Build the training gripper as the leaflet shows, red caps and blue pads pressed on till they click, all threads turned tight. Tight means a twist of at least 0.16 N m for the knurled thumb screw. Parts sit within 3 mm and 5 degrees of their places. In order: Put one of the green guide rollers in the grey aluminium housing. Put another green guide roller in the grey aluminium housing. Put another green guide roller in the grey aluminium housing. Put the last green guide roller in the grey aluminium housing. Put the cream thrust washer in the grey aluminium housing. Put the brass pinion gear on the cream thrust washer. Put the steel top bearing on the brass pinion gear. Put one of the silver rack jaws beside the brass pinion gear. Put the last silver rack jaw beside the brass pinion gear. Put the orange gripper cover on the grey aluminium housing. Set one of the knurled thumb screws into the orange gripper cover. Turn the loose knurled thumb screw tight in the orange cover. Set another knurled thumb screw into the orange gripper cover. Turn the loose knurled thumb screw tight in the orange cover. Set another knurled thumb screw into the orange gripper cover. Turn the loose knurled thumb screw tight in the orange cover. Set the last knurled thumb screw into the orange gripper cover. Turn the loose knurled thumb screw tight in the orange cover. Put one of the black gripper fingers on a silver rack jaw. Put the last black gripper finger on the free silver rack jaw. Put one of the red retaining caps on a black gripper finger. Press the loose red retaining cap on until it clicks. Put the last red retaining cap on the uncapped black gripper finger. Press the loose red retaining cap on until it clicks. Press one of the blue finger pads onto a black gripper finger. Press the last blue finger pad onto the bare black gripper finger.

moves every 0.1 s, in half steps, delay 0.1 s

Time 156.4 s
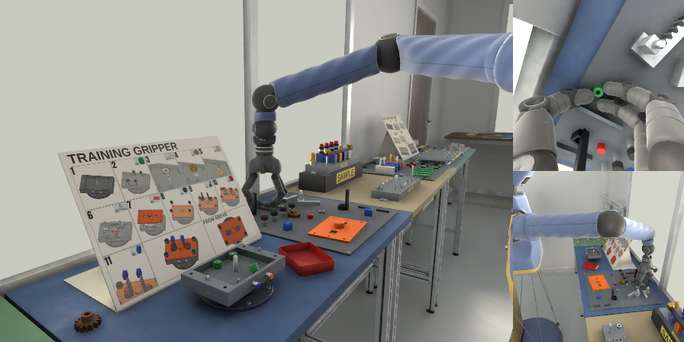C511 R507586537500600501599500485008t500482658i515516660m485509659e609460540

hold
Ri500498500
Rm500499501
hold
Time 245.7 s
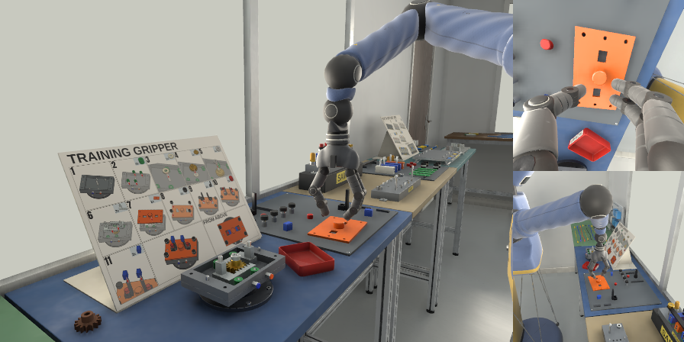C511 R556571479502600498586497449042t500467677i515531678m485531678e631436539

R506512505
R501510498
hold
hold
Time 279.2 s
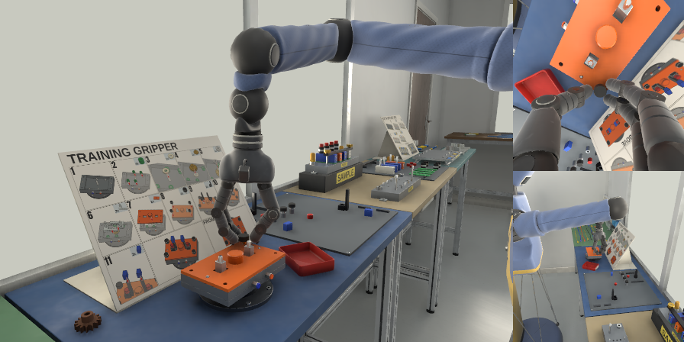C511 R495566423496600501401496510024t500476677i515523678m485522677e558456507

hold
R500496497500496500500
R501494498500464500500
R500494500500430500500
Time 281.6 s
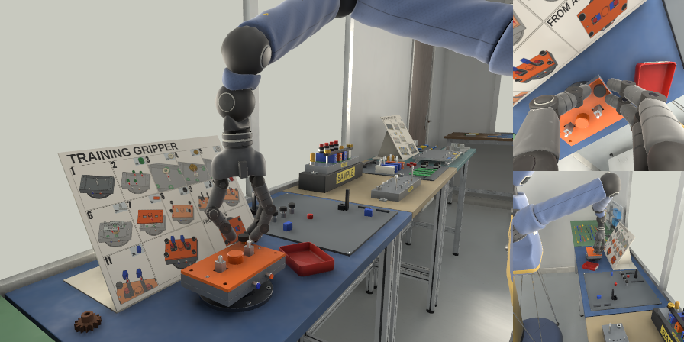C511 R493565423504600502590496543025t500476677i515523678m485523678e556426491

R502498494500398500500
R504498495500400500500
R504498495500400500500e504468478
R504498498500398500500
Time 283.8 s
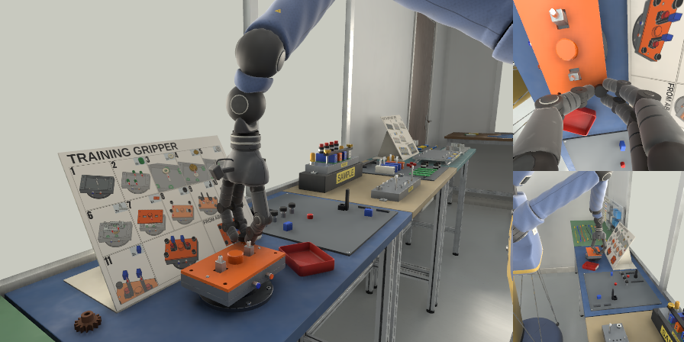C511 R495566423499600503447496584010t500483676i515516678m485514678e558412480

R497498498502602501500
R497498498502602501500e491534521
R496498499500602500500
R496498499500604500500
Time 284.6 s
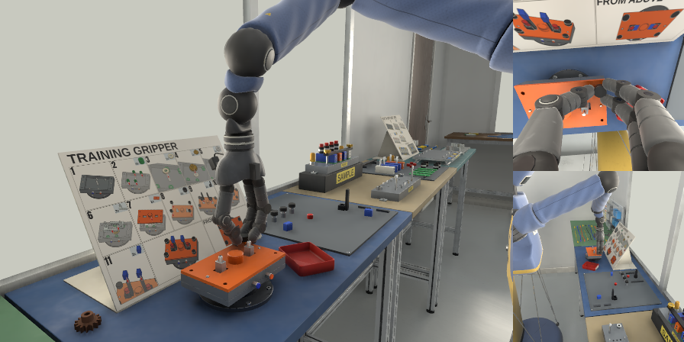C511 R493566423503600502582496557010t500483677i515516678m485514678e556426491

R500498503500602500500
R500496503500602500500e504538528
R500496503500600500500
R503498502500598500500
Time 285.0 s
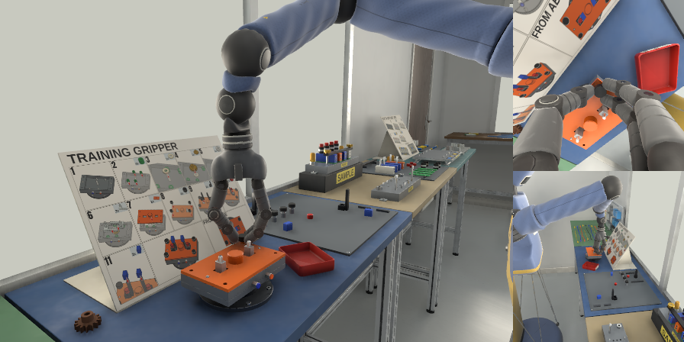C511 R493566423503600500599497485010t500483677i515516678m485514678e557434497

R503496502500596500500e506534525
R503498502500598500500
R504498501500596500500
R504496501500598500500e507530521
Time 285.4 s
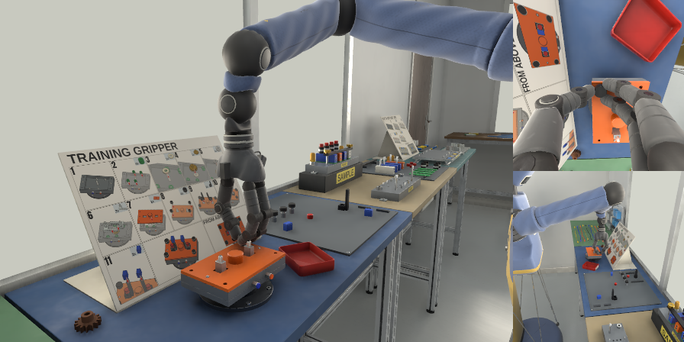C511 R493566424502600497563497423010t500483677i515516678m485514678e559442503

R506496499501596498500
R506498499500598500500
R504498498500596500500e505528516
R505496496500594500500
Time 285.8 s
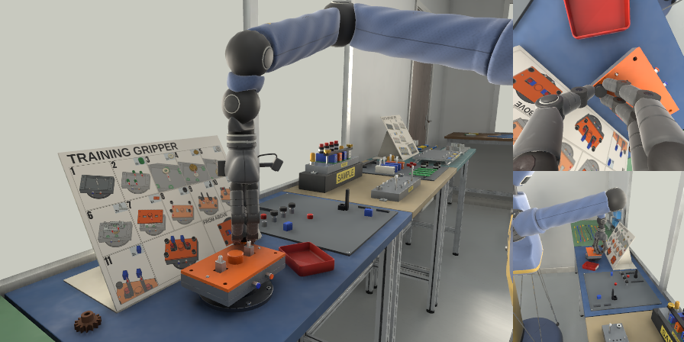C511 R494567424500600497496497400010t500483676i515516678m485515678e560447506

R505496496500592500500
R504498495500592500500e499522507
R504496495500592500500
R502496494500594500500
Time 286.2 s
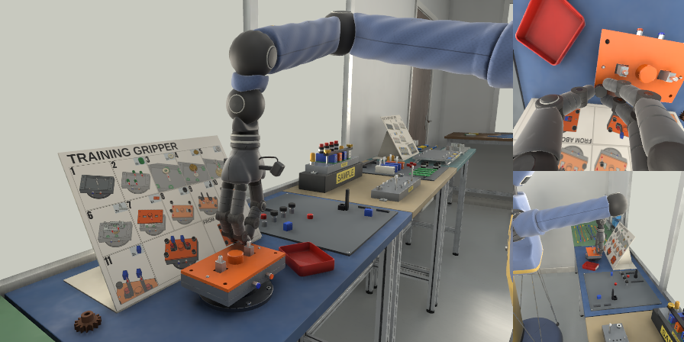C511 R494567424498600498433497426010t500483677i515516678m485515678e560452508

R502498494500594500500e496522505
R502496494500592500500
R501496493500592500500
R501498496500570500500e496514499
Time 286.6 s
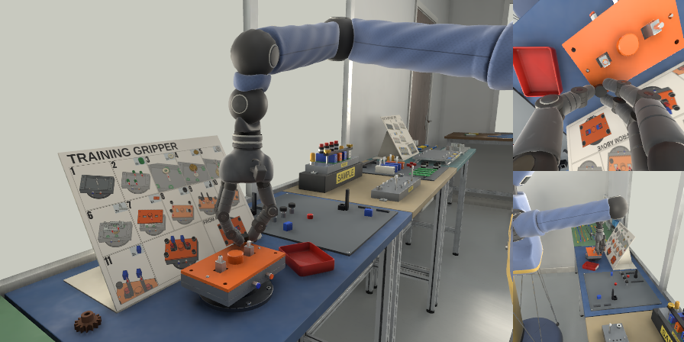C511 R495567424497600500401497487010t500483677i515516678m485515678e559457508

R500496497500534500500
R500496497
hold
hold
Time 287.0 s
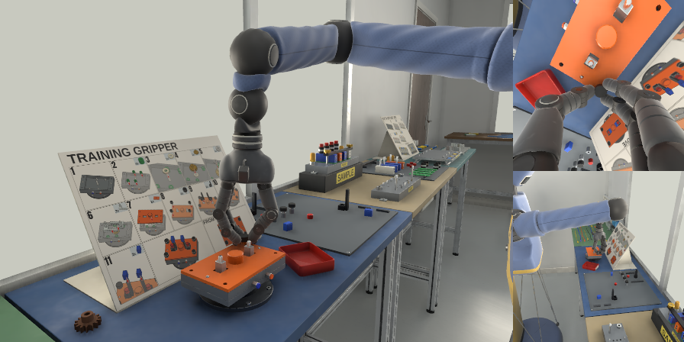C511 R495567423497600501401497511010t500483677i515516678m485514678e558457508

Rt500507497i500494498m500494498
Rt500501500i500499500m500500501
Rt500499500i500502500m500502500
Rt500498500i500503500m500503500
Rt500497499i500504499m500504499
Rt500494500i500506500m500507500
Rt500495500m500506500
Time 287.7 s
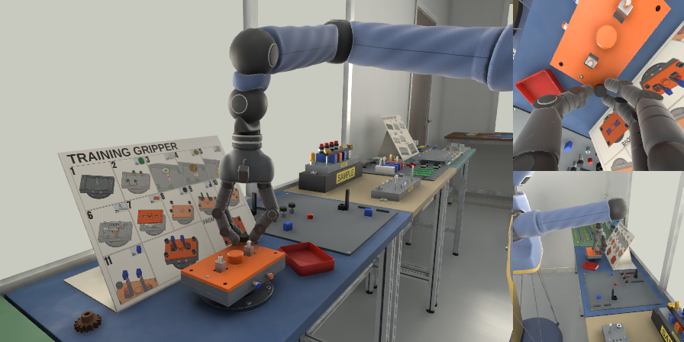C511 R495566424497600501401497511019t500478677i515521678m485519678e558456508

Rt500497500i500502500
hold
hold
R500498497502480501500
R501494498502444501500
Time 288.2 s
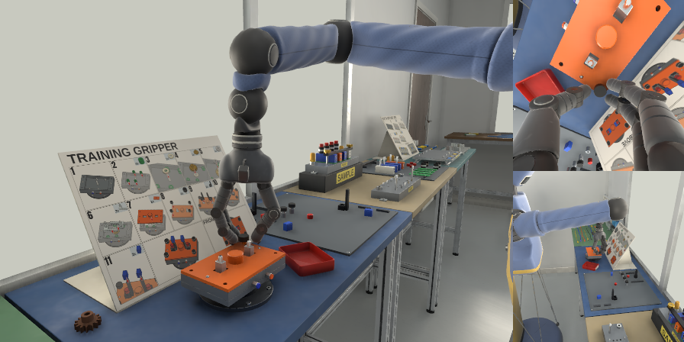C511 R495566424497600501400497509025t500476677i515523678m485523678e558456508

R500492500500416500500e511484506
R500494500500408500500e509482502
R500496500501406498500
R498496499501408498500
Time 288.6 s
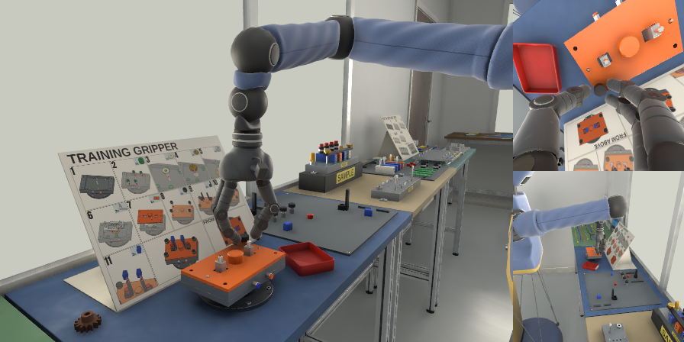C511 R495566424497600499413497450025t500476677i515523678m485523678e560452508

R497496500500408500500e506482499
R498498499500406500500
R498498499500408500500
R498498499500406500500e499478489
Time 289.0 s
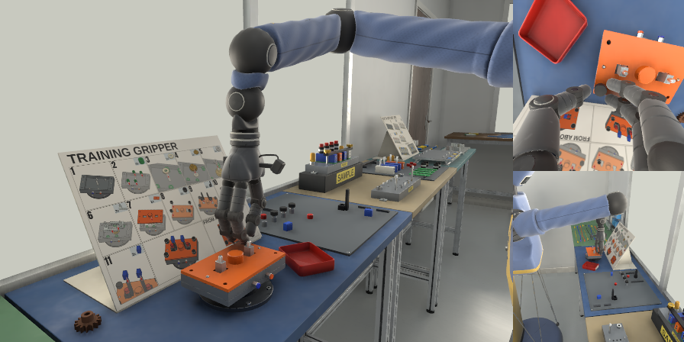C511 R494565424499600497466497406025t500476677i515523678m485523678e560448507

R498498496501406498500
R498496496502406501500
R498498496500404500500e497476488
R497498498500402500500
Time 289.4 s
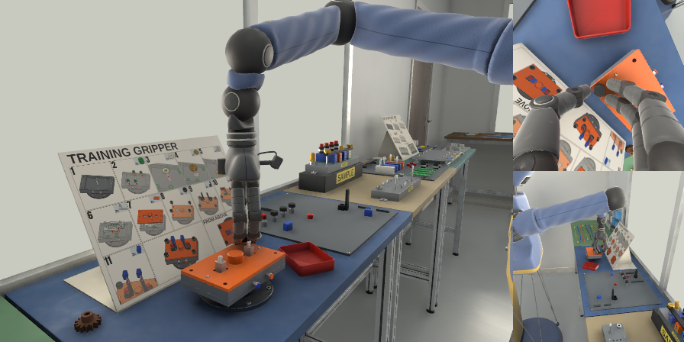C511 R494565424501600497535497406025t500476677i515523678m485523678e559442503

R498496496500402500500
R499498494501404498500e491472475
R499498494503402500500
R499496494502402501500e494468475
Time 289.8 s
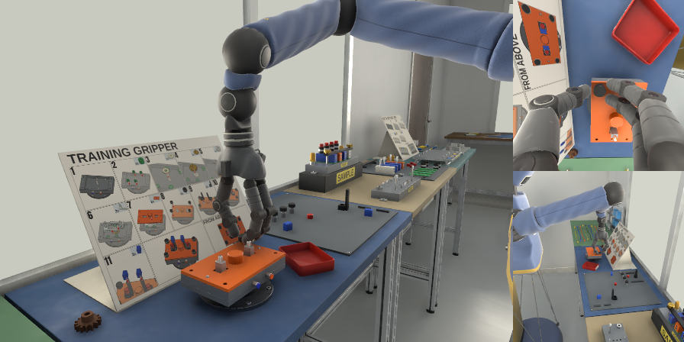C511 R493566424504600499589496454025t500476677i515523678m485523678e557435498

R502498494500402500500
R501498496500402500500e496468476
R501498496500400500500
R501496493500398500500
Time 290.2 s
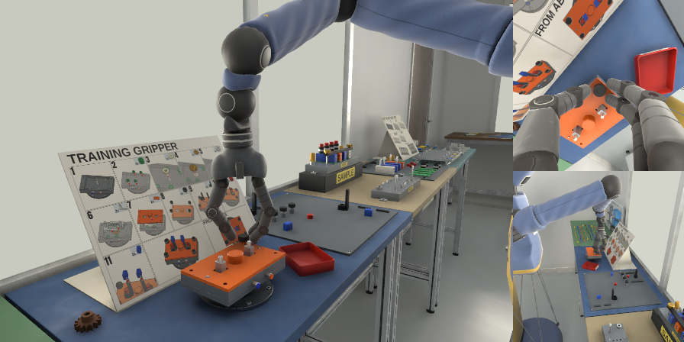C511 R493566423503600502597496526025t500476677i515523678m485523678e557428492

R502498494500398500500e498468473
R501498496500400500500
R504498495500398500500
R505496496500398500500e503470477
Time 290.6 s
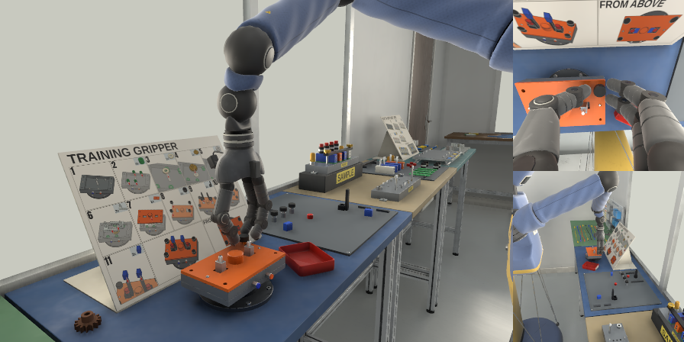C511 R493566423502600503552496586025t500476677i515523678m485523678e556420486

R504498498500398500500
R502498497500398500500
R502500497500400500500e504472478
R503502500502400501500
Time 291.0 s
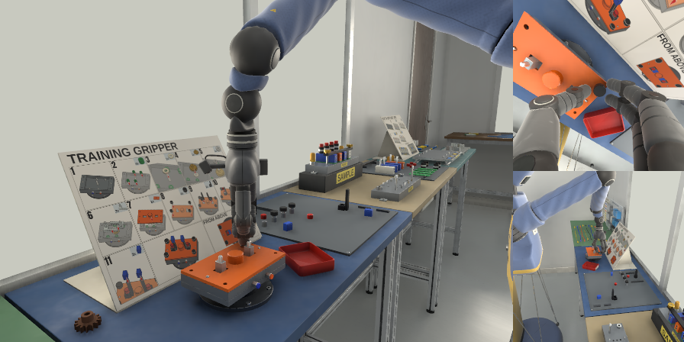C511 R494566423500600504477496597025t500476677i515523678m485523678e558413481

R504502498500406500500t500503500i500498500m500497500
R503500500500436500500t500505500i500496500m500494500
R501498498500476500500t500505500i500496500
Rt500505500i500496500m500494500
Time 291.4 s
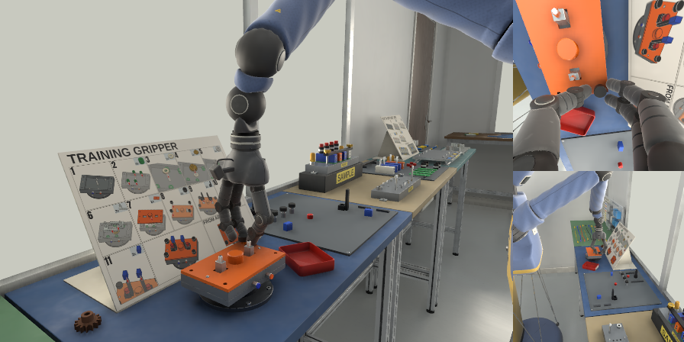C511 R495566423497600503429496570019t500479677i515521678m485520678e558410479

R500498497500500500500t500505500i500495500m500494500
Rt500501500m500494500
Rt500500499i500495500m500499499
Rt500506498i500498499m500496498
Rt500512495i500494497m500492496
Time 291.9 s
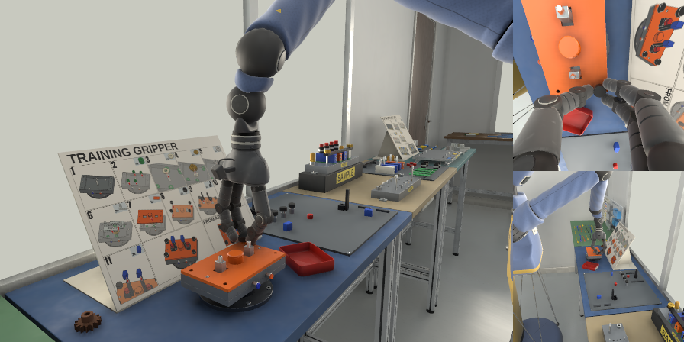C511 R494566423498600503429496570013t500481677i515516678m485516678e559410479

Rt500517494i500491496m500488496
R500498497500502500500i500490496m500488495
R500498497500534500500
R498498496500572500500e493522515
R497498498500592500500
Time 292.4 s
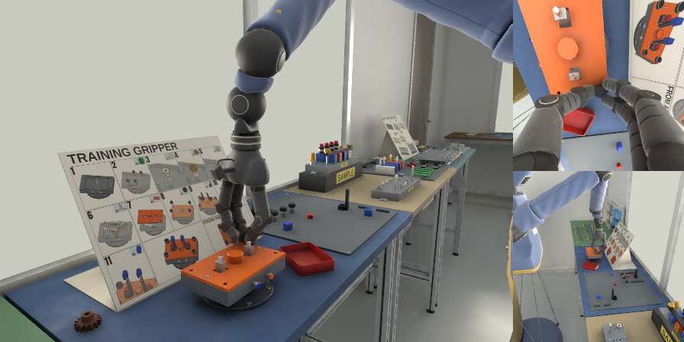C511 R495567423498600503442496581010t500483676i515516678m485515678e558412480

R497498498500600500500
R497498498502602501500e491534521
R497498498502602501500
R496498499500600500500
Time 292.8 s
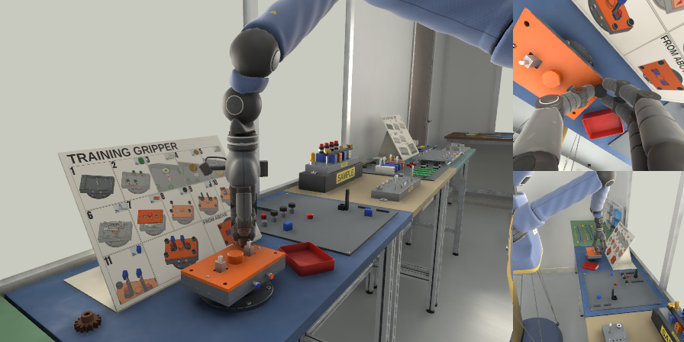C511 R494566423500600504513496599010t500483677i515516677m485515678e556419485

R497498500500602500500e496536525
R499498502500602500500
R499498502502602501500
R499498502502600501500e500536526
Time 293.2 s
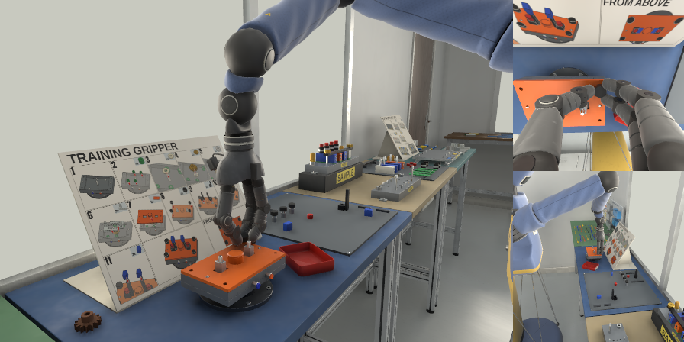C511 R493567423503600502578496563010t500483677i515515677m485515678e556427491

R500498503500602500500
R500498503500602500500
R500498503500598500500e503534525
R502498501500596500500
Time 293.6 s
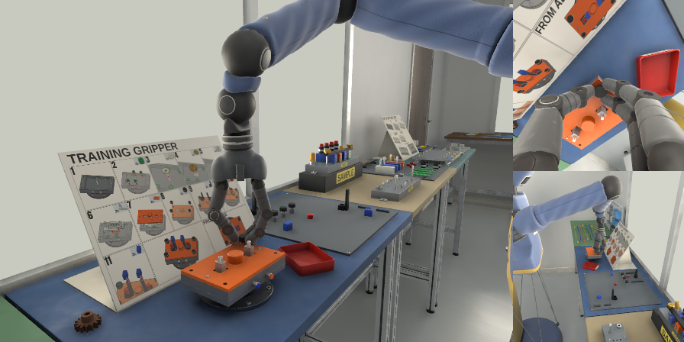C511 R493567423503600500600497492010t500483677i515516677m485515678e557434497

R502498501500598500500
R503498502500596500500e508536526
R504498501500596500500
R506498499500596500500e505530519
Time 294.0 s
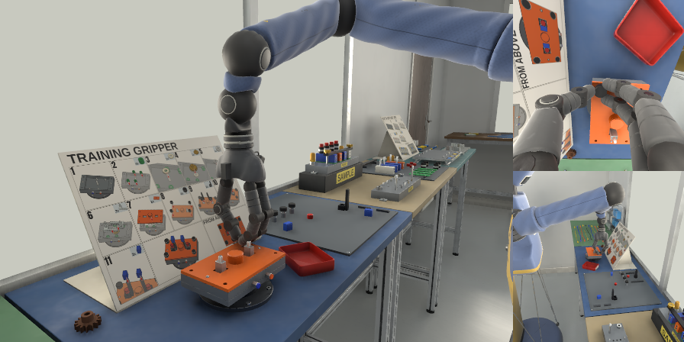C511 R493567424502600498569497428010t500483676i515516677m485515678e559442502

R504498498500598500500
R504498498500598500500
R504498498500596500500e505530516
R504498498500594500500
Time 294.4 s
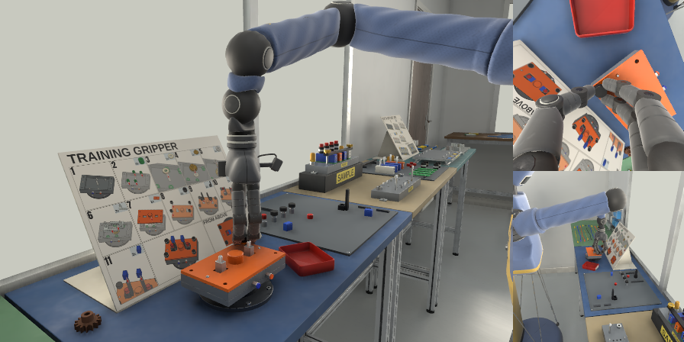C511 R494567424500600497503497400010t500483676i515516677m485515678e560448506

R504498495500592500500e503524512
R504498495500592500500
R504498495500592500500
R502498494500594500500e498522506
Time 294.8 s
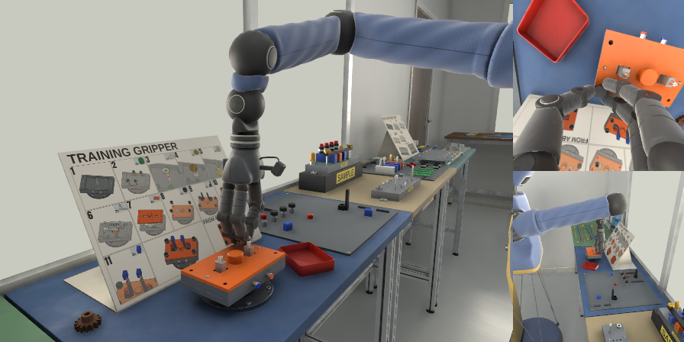C511 R494567424498600498438497422010t500484676i515516678m485516678e560453508

R502498494500592500500
R501498496500592500500e496518502
R499498494499590502500
R499498494500584500500e495500496
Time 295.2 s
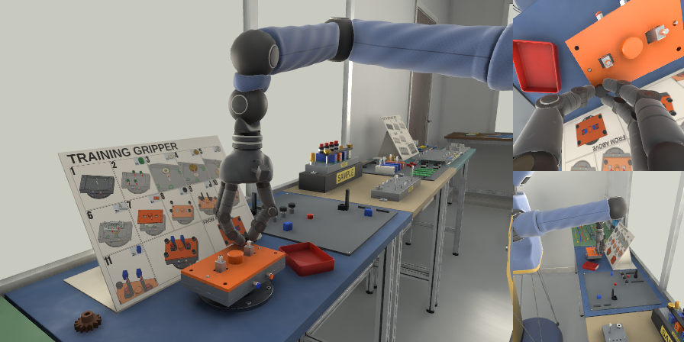C511 R495567424497600500402497480010t500483677i515516678m485515678e559456508

R500498497500552500500
R500498497
Re503498502
R498498499500500500500
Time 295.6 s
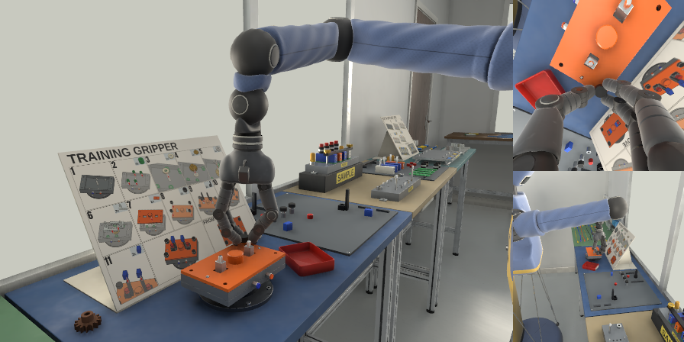C511 R495567423497600501401497511010t500483677i515516677m485515678e559455507

hold
Rt500510495i500493497m500491497
Rt500504499i500498499m500497499
Rt500499500i500501500m500501500
Rt500498500i500503500m500503500
Rt500497500i500504500m500504500
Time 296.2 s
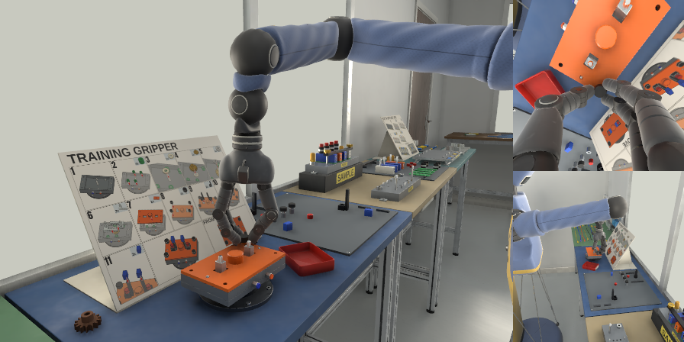C511 R495567423497600501401497512013t500482677i515517678m485516678e558455507

Rt500496500i500505500m500505500
Rt500494500i500507500m500506500
Ri500504501m500504500
Rt500495500i500501501
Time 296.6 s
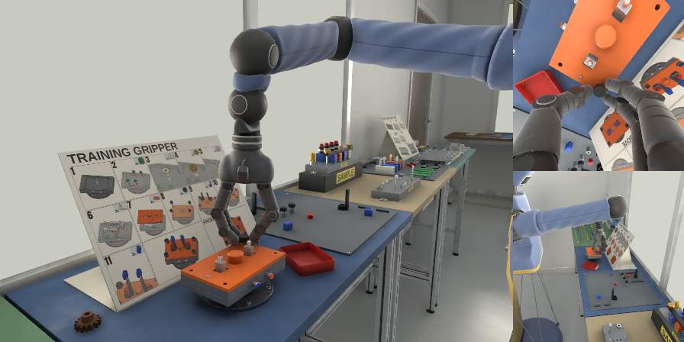C511 R495567424497600501401497511023t500477677i515523677m485522678e559454507

hold
R502498497500494500500i500499500
R501496498500460500500
R500492500500426500500e509486505
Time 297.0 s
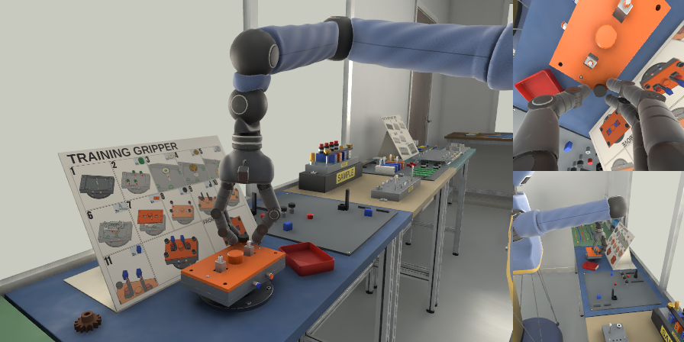C511 R495567424497600500400497506027t500474677i515523678m485523678e559454507

R500492500502410501500t500501500e509480502
R498494499502408501500t500502500e507480501
R498496499501408498500
R498496499501408498500e502482497
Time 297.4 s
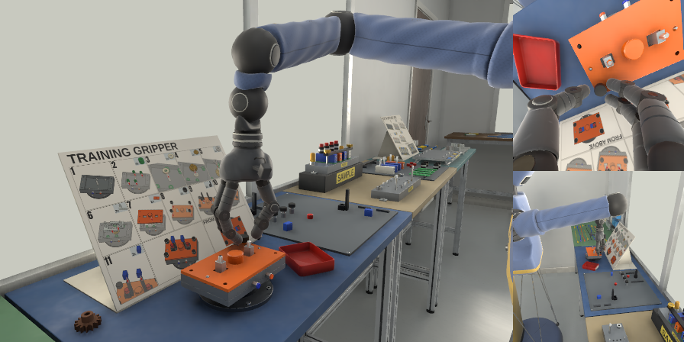C511 R495566424497600499418497443026t500475677i515523678m485523678e560449507

R498498499500406500500
R498498499500408500500e502480494
R498498499500406500500
R498496496500406500500
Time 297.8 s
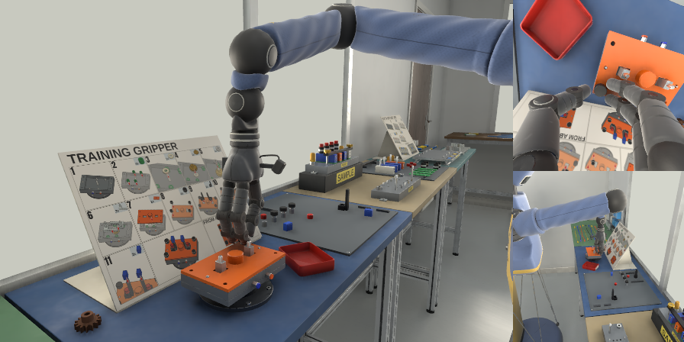C511 R494566424499600497474497404025t500475677i515523678m485523678e560444505

R498498496501404498500e493476482
R497498498501404498500
R497496498500402500500e496470482
R498498496500404500500
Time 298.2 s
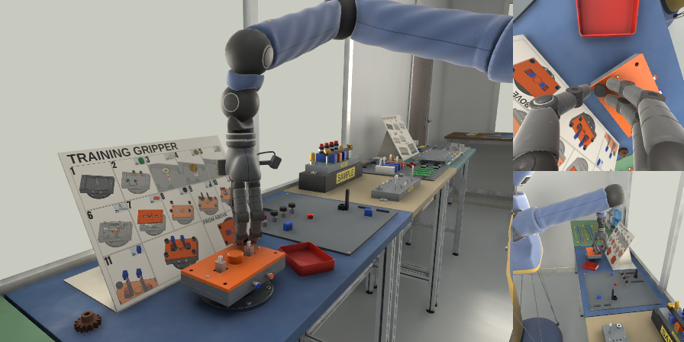C511 R494566424502600497544497410025t500475677i515523678m485523678e559438501

R498498496502402501500
R499498494500404500500e494470475
R499498494500404500500
R499496494502404501500
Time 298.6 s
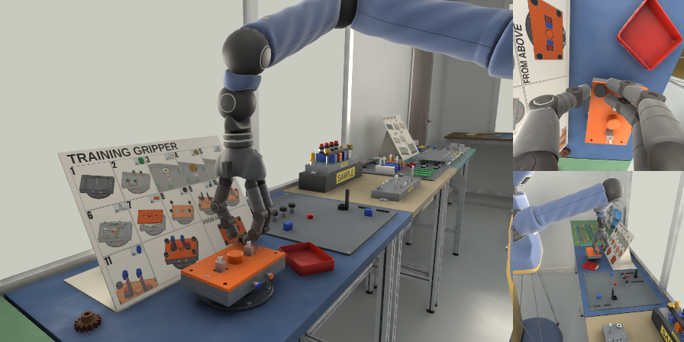C511 R493566424504600499593496463025t500475677i515523678m485523678e558431495

R502496494500402500500e494468472
R502496494500398500500
R502498494500398500500
R501498496500398500500e496466466
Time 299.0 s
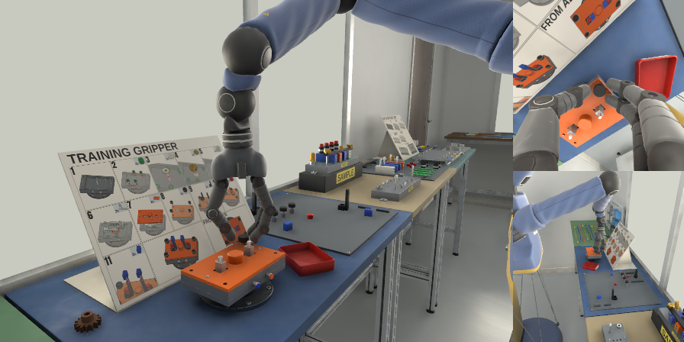C511 R493566423503600502593496536025t500475677i515523678m485523678e557424489

R502498494500398500500
R502496494502400501500
R504498495502400501500
R504498498500398500500e504470475
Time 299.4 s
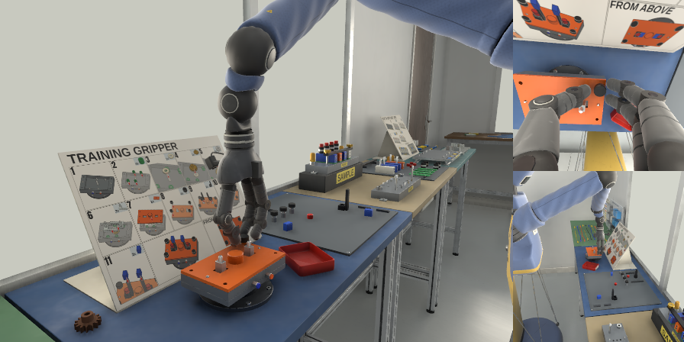C511 R494566423501600504543496590025t500475677i515523678m485523678e557416483

R504498498500398500500
R504498498500398500500
R504502498501400498500
R502502497501402498500e501476476
